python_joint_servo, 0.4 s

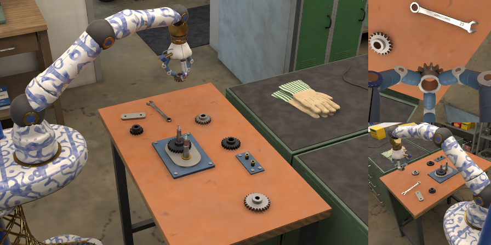R joints -2 47 22 56 -17 78 -65, 641 126 134, 1 0 -100, 7 100 0, 26, tips 0 -22 132, 19 11 132, -16 9 132. Torso joints 510. Base. Camera 17 -1437 1078, 31 76 -57, 92 -39 -2
arm.servo_j([-0.032, 0.827, 0.387, 0.981, -0.292, 1.366, -1.141])
arm.gripper.move(0.026)
arm.move_thumb(0.000, -0.022, 0.132)
arm.move_index(0.019, 0.011, 0.132)
arm.move_middle(-0.016, 0.009, 0.132)
torso.move(0.510)
base.move(0.000, 0.000, 0.000)

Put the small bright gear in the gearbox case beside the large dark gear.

arm.servo_j([0.177, 0.661, 0.398, 1.265, -0.260, 1.253, -1.298])
arm.gripper.move(0.011)
arm.move_thumb(0.000, -0.015, 0.128)
arm.move_index(0.010, 0.005, 0.126)
arm.move_middle(-0.006, 0.004, 0.126)
